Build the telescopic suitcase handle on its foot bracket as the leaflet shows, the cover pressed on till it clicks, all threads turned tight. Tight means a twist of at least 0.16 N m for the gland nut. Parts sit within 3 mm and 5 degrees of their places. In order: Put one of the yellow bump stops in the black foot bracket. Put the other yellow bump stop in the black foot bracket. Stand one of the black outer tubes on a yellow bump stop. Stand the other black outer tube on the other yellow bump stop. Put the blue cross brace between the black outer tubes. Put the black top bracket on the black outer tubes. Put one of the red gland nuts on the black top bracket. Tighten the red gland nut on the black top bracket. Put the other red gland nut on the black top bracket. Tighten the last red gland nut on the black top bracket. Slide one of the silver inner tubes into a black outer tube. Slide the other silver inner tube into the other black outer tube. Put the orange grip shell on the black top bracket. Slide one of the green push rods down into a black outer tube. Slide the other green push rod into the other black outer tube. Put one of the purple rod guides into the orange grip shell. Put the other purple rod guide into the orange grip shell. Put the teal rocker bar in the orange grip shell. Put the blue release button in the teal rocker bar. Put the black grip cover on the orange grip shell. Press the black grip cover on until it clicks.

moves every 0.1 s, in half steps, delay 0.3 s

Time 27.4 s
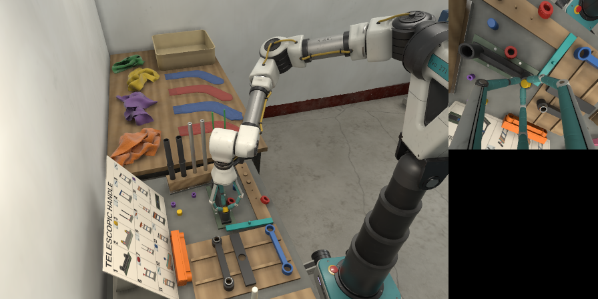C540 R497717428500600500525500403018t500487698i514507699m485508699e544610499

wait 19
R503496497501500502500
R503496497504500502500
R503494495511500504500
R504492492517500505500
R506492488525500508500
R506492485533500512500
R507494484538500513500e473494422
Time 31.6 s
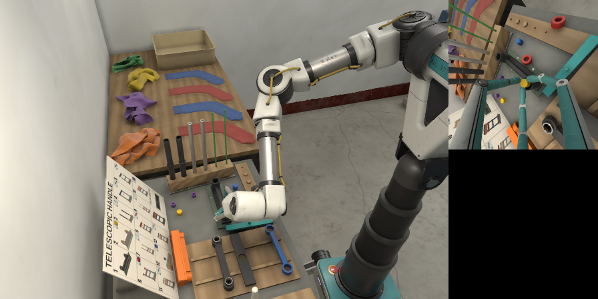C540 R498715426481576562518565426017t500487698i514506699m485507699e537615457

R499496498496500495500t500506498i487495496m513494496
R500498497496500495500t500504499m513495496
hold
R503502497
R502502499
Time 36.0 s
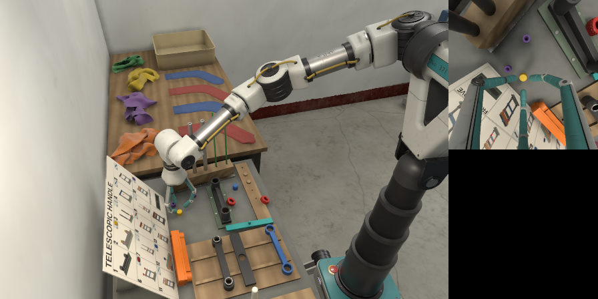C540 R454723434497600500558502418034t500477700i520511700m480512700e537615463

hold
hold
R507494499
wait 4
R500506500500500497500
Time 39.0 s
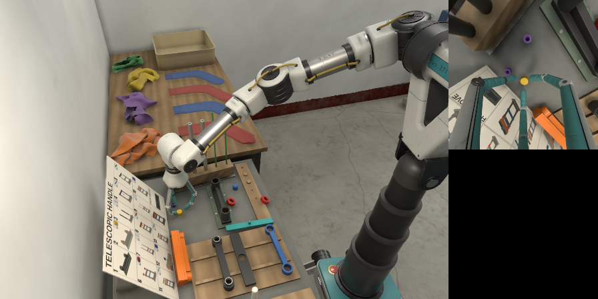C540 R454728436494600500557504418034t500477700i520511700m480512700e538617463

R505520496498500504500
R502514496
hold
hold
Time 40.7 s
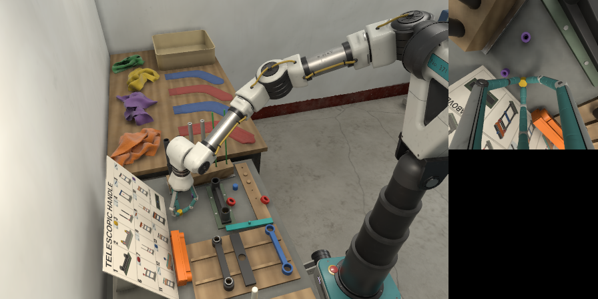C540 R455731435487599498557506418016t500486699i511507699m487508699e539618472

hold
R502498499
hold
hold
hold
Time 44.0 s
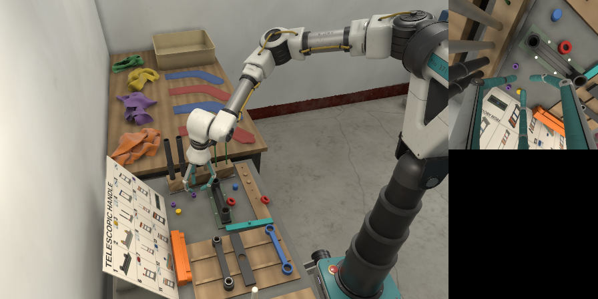C540 R470713447487599500534505406034t500477699i520512700m480512699e543604502

R470510473494542499500
R469508474494542499500
R470508475494542499500e488512443
R470508475494542499500
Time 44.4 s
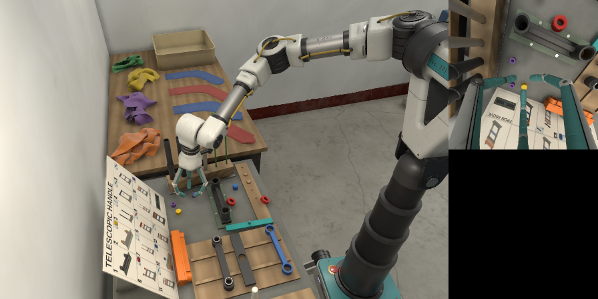C540 R464715442489599500508501400034t500477699i520512700m480512699e540608493

R473510476494540499500
R481520482496530501500
R488530489498518501500
R496530495
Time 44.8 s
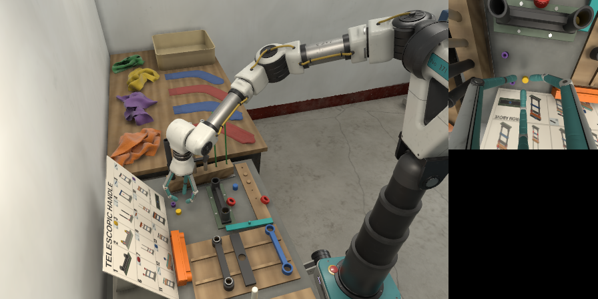C540 R457717438490600499482497402034t500477699i520512700m480512699e538610483

R499524496
R502514499
R502508499
hold
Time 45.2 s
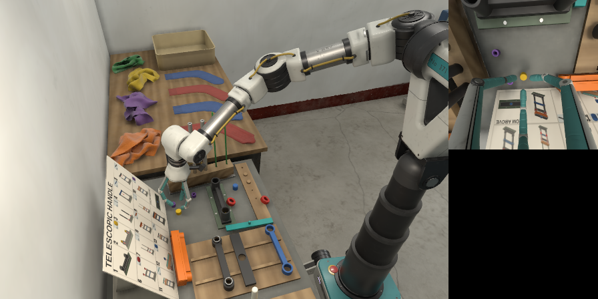C540 R454722436490600499468496405034t500477699i520512700m480512699e538614475

hold
hold
R502512499
R500528497
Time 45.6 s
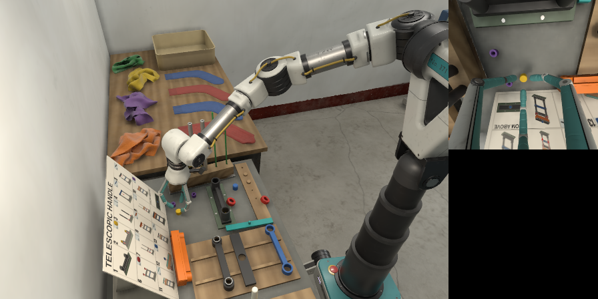C540 R454725436490600499468496405034t500477699i520512700m480512699e538616473

R499540496
R500538497
R502522499
hold
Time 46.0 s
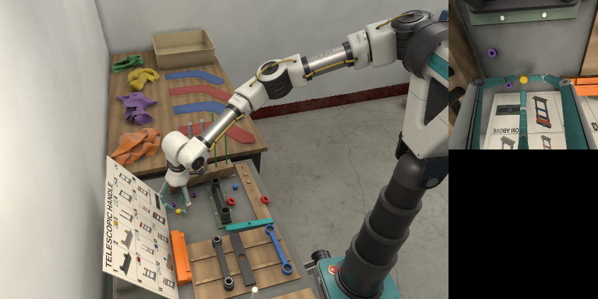C540 R454728436490600499468496405034t500477699i520512700m480512699e539617471

hold
Rt500503500i497498500m502499500
Rt500508500i495497500m507496500
Rt500505500i495497500m504498500
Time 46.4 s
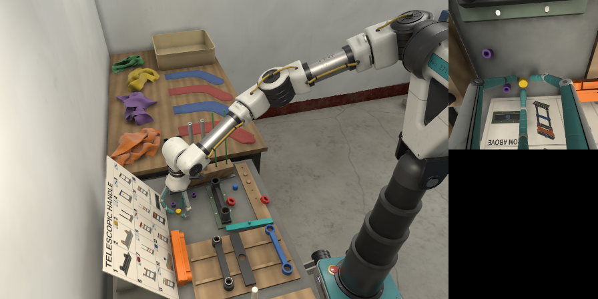C540 R453732435490600499468496405034t500477699i520512700m480512699e540621465

Rt500505500i495497500m504497500
Rt500502499i498499499
Rt500506498i493496497m508496497
Rt500510497i488493495m513493495
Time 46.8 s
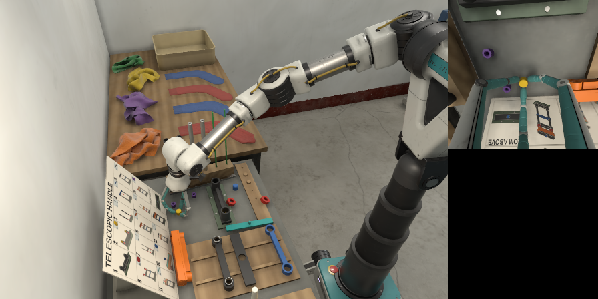C540 R453733435490599499468496405022t500483699i515509700m485509699e540621465

hold
hold
Rt500507498m511493496
hold
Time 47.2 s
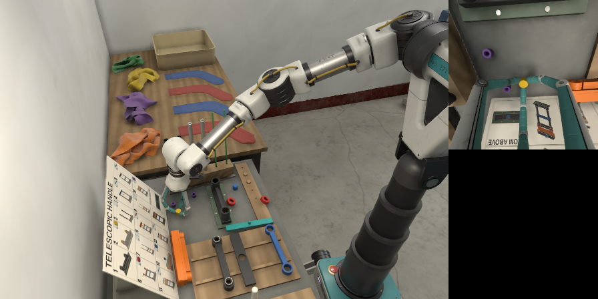C540 R453732435490599499468496405016t500486699i513508699m487508699e540621465

hold
R504478499
R506458501
R515436509e491460572
R533430522499500498500e495452599
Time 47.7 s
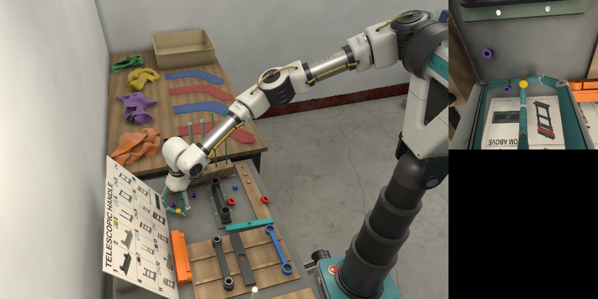C540 R453732435490599499468496405016t500486699i513508699m487507699e540621465

R559438542e509454626
R583454562e523464638
R598464570497500497500e540472640
R601468575499500496500e547472629
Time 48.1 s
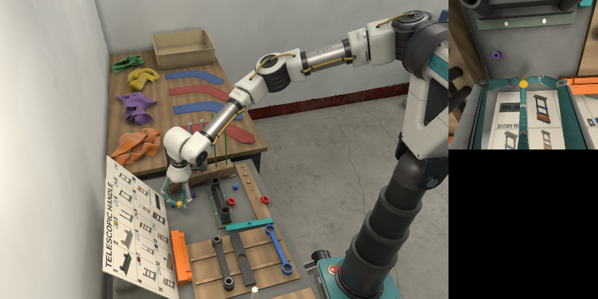C540 R456722438490599499468496405016t500486699i513508699m487507699e538614477

R602470572499500496500e553474617
R596472569499500496500e556476604
R582476557e549478584
R565482545
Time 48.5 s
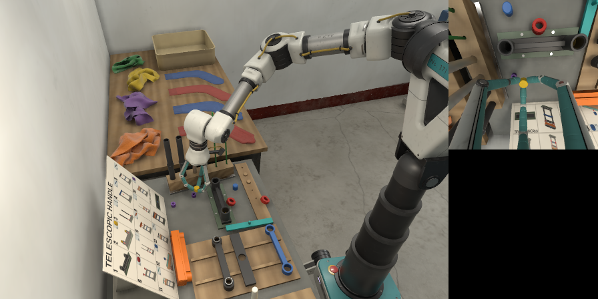C540 R473716451491600498468495406016t500486699i513508699m487507699e545608503

R538496526500500497500
R517508512
R506514501
R500510497
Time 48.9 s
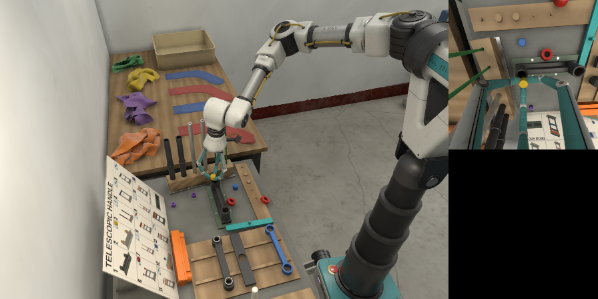C540 R487712461492600498467495406016t500486699i513508699m487507699e554604520

hold
R502500499
hold
hold
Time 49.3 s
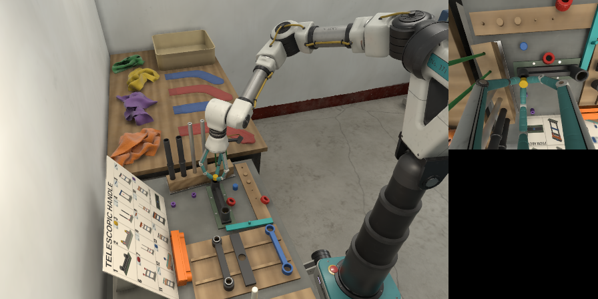C540 R488714462493600498467496406016t500486699i513508699m487507699e555604521

hold
R503502497
R503508497
R503510497
R502506499
R502502499t500508497m511495496
Rt500506498i492495497m509496497
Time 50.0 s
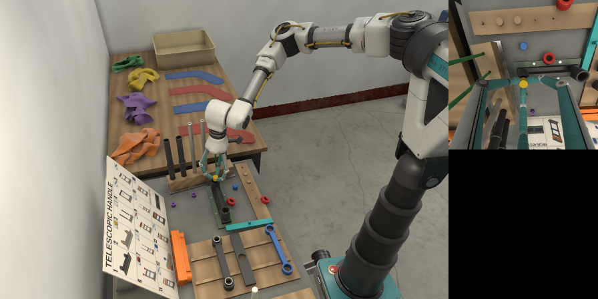C540 R488715462493600498467496406016t500486699i513508699m487507699e555605520

Rt500502499i497498499m503498499
Rt500499500i501500500m499500500
Rt500499500i501501500m499500500
Rt500498500i501501500m498501500
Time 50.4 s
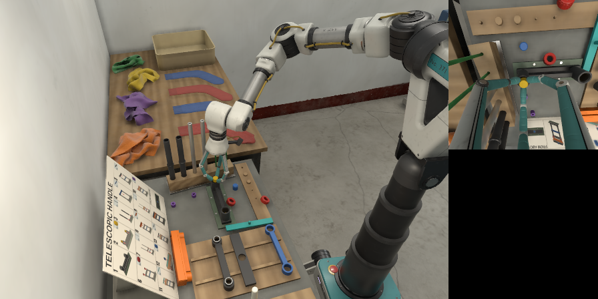C540 R488717462493600498467496406016t500487698i513508699m487508699e555606520

Rt500498500i502501500m498501500
Rt500497500i503501500m497501500
Rt500496500i502501500m498501500
Ri502501500m498501500
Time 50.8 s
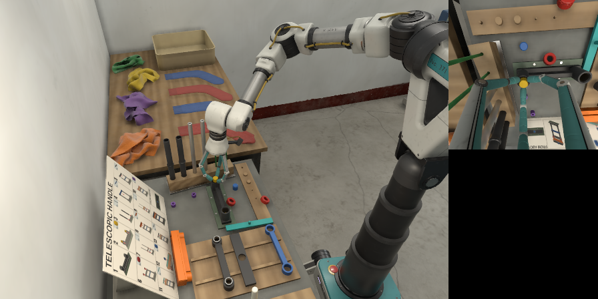C540 R488717462493600498467496406020t500484699i515509699m485509699e555606520

Rt500498501
Rt500499501
hold
hold
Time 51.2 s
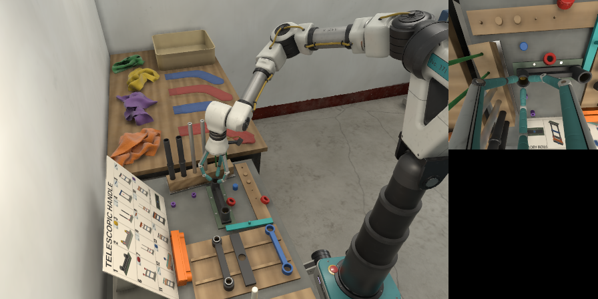C540 R488717462493600498467496406027t500480699i517510699m483510699e555606520

R503480497t500496500i504502501m496502501
R502460499
R502428499502500499500i503502500m497502500
R502404499500502497500
R498386494500502497500e498448514
R491384492500502497500e492444506
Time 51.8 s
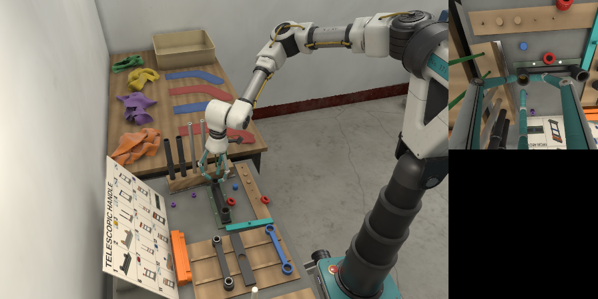C540 R488714462493600498467496406036t500476700i521512700m479512700e555604521

R477390485502502496500e481452489
R461400477502504496500e472460474
R441412468
R426424462500504497500
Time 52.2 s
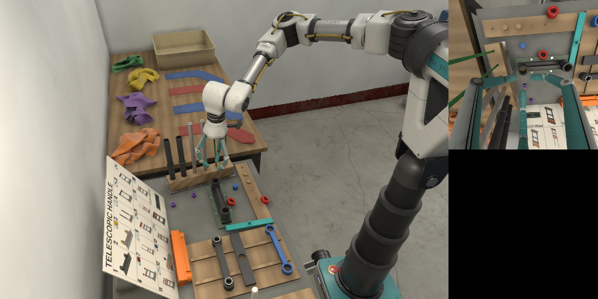C540 R487696462494600498466496406038t500475700i522513699m478513699e556596523

R417432464500502497500
R413436475502502496500
R412436496
R414436515502504499500
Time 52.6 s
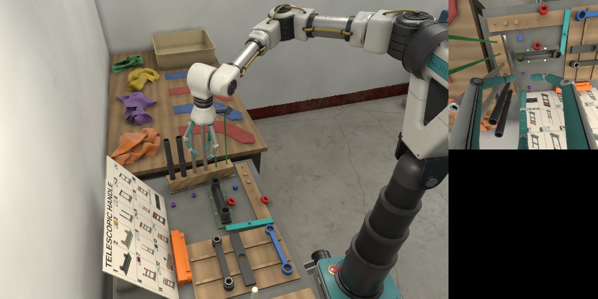C540 R478679457496600499464497407038t500475700i522513699m478513699e549589517

R419438540502504499500
R421440555
R428452560502502499500e474482436
R439468554502502499500e474488429
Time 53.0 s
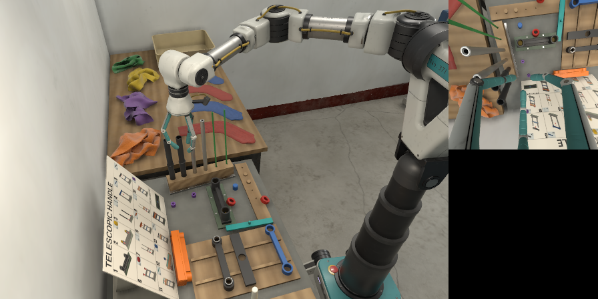C540 R461668456499600499463499407038t500475700i522513699m478513699e541586504

R462500536e483500447
R485530517
R501540504
R503530500
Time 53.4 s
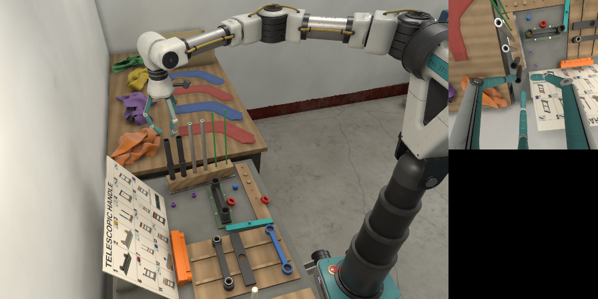C540 R448660466500600499461500408038t500475700i522513699m478513699e536582493

R503516497
R503508497
R503502497
hold
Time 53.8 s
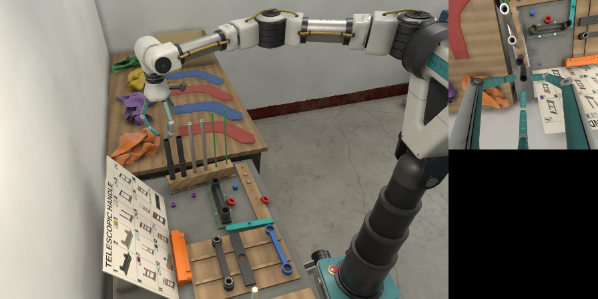C540 R445665469500600500461500408038t500475700i522513699m478513699e535585490

hold
hold
hold
hold
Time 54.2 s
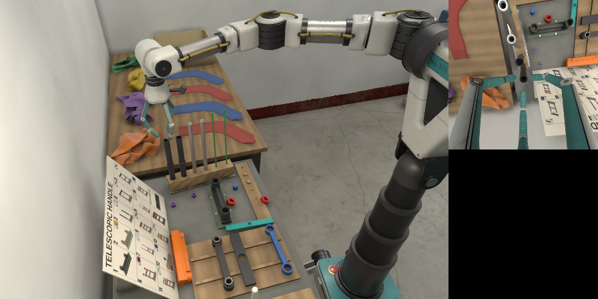C540 R445667469500600500461500408038t500475700i522513699m478513699e535585489

R506496498
hold
R506496498
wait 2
R505506496
R506518498
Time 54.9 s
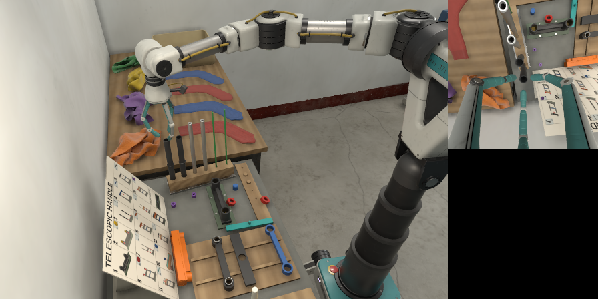C540 R445667468500600500461500408038t500475700i522513699m478513699e536585490

R506530498
R504534499
R503532497
R503526497
hold
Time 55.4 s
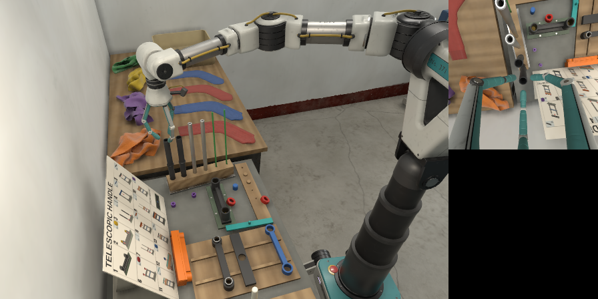C540 R445670468500600500461500408038t500475700i522513699m478513699e536587490

R506504498
R506498498500502500500
Rt500503500i498499500m502499500
Rt500509500i493496500m507496500
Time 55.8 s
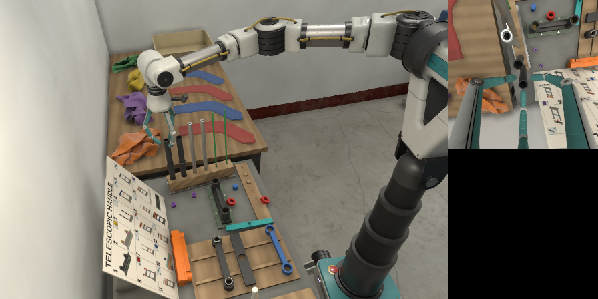C540 R445675468500600500461500408038t500475700i522513699m478513699e535590488

R503498497t500503500i498499500m502499500
Rt500505498i493496498m507496498
Rt500503500i498499500m502499500
Ri497498501m503498501
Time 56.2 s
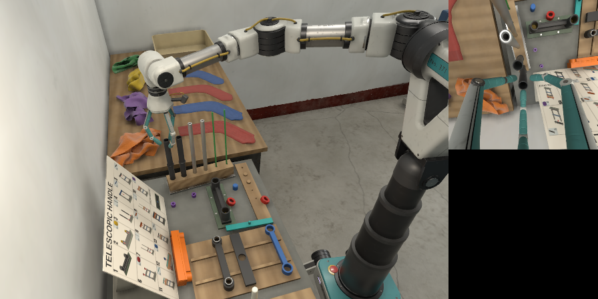C540 R445676468500600500460500408031t500479700i519511699m481511699e535590489

Rt500503501i498499501m502499501
Rt500501500i499500500m501499500
Rt500505498i494497497m506497497
Rt500509497i489493496m511494496
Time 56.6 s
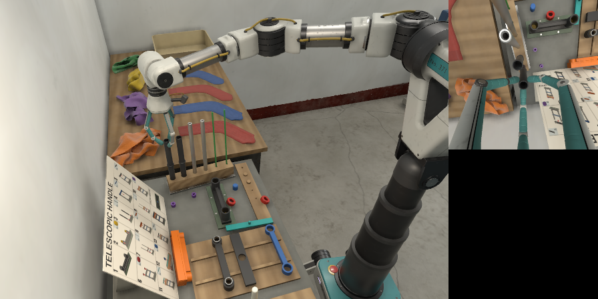C540 R445676468500600500460500408021t500484700i515508700m485509700e535590488

Rt500511496i487492495m513493495
Ri487492495
Rt500509497
hold
hold
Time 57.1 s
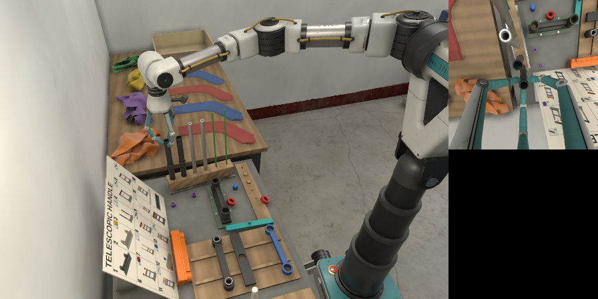C540 R445676468500600500460500408017t500486699i514508699m487508699e535590488

R507484499
R507470499
R506452501
R504438499
R503420497e501462502
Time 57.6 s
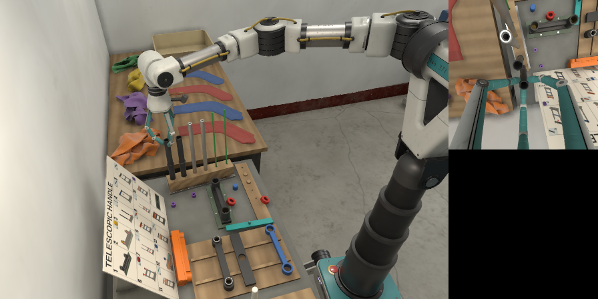C540 R446675468500600500460500408017t500487699i514508699m487508699e536590489

R505408496e500454500
R507400497
R512400493
R517408486
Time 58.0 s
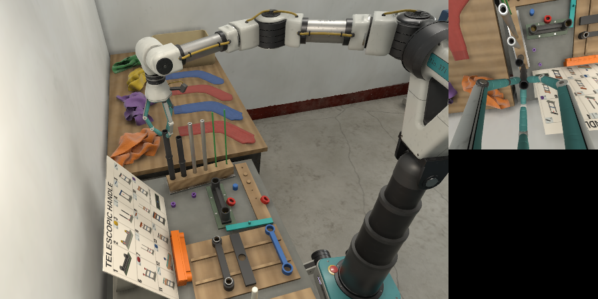C540 R446664469500600500460500408017t500487699i514508699m487508699e536585491

R525422480
R534440472
R546456465
R559472455e516484536
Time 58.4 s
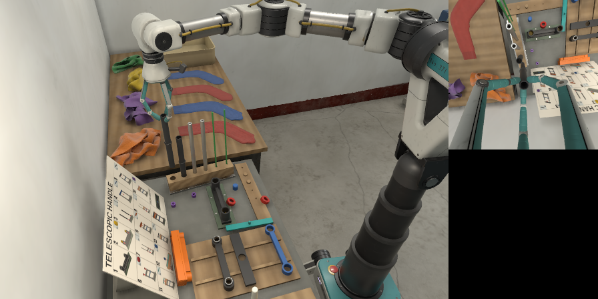C540 R447647467500600500460500408017t500487699i514508699m487508699e537577493

R569486445e517492537
R578496437e516496536
R584498430i486493495e515502532
R592496426e517496530
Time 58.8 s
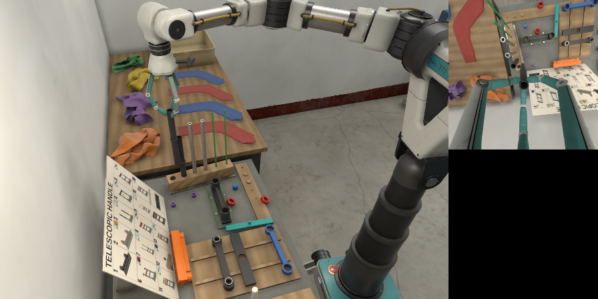C540 R455640461500600500460500408017t500487699i514508699m487508699e539573499

R597498422
R595506424499500498500
R591520425
R583542431
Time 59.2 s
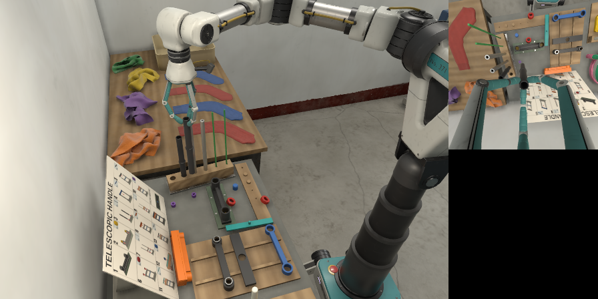C540 R470640448499600500460500408017t500487699i513508699m487508699e542572505

R577556436
R567566446
R556568455e500530503
R544558465e498526501
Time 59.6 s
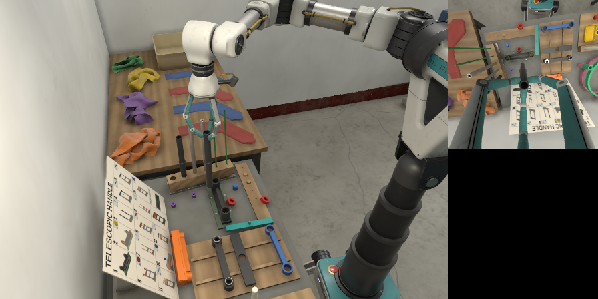C540 R486645435500600500460500408017t500487698i513508699m487508699e543573507

R533544474497500500500e498516501
R523528481e500512500
R516514487e500508500
Ri487492495m513494496e500510500
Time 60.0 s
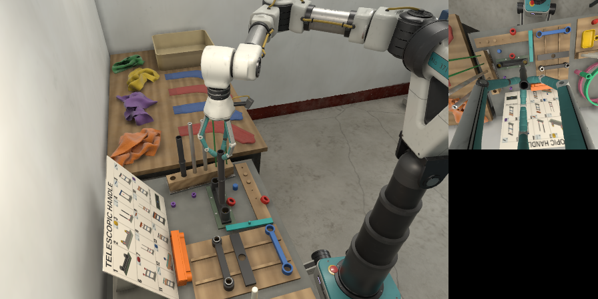C540 R495656428500600500460500408017t500487698i513508699m487508699e542578506

hold
hold
hold
R502498499501500502500
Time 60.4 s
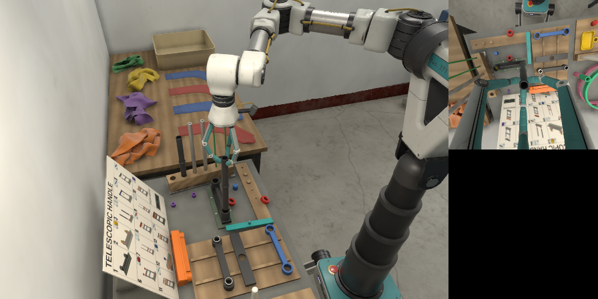C540 R498660426500600499460499408017t500487698i514508699m487508699e542580506

hold
hold
hold
hold
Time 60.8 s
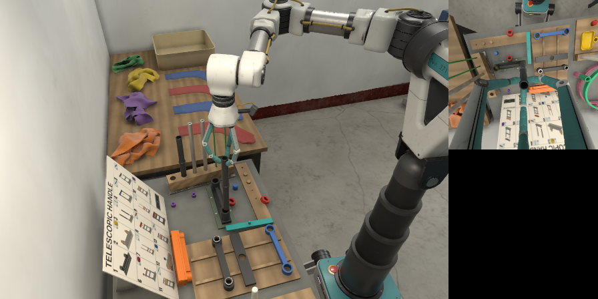C540 R498660426500600499460499408017t500487699i514508699m487508699e542580506

R502500499
hold
R502502499
R502502499
